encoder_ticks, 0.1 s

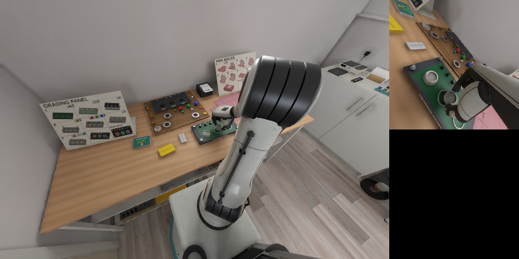R joints 46 10 129 53 40 -129, 469 -255 60, 5 -12 -99, 95 32 0, 24, tips 22 35 176, 22 97 178, 9 64 89, -14 60 80, -31 59 72. Torso joints 471. Base. Camera 10 125 732, 58 -25 -78, -40 -92 0
2570,2158,3516,2650,2500,578,24,22,35,176,22,97,178,9,64,89,-14,60,80,-31,59,72,471,0,0,2048

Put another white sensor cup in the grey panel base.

2567,2157,3520,2655,2497,574,8,23,48,174,23,83,175,9,64,89,-15,60,80,-30,59,73,471,0,0,2048
